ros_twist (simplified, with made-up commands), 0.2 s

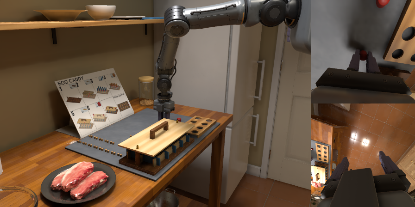R 390 -30 443, 0 0 -100, 0 -100 0, 94. L 249 638 40, 0 0 -100, -49 -87 0, 23. Base. Camera -1044 595 559, 95 6 -30, 6 -100 -1

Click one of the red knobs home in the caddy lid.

right_twist: {linear: {x: 0.000, y: 0.000, z: 0.000}, angular: {x: 0.00, y: 0.00, z: 0.00}}
right_gripper: {position: 0.094}
left_twist: {linear: {x: -0.047, y: 0.021, z: 0.181}, angular: {x: 0.00, y: 0.00, z: 0.00}}
left_gripper: {position: 0.000}
cmd_vel: {linear: {x: 0.000, y: 0.000}, angular: {z: 0.00}}
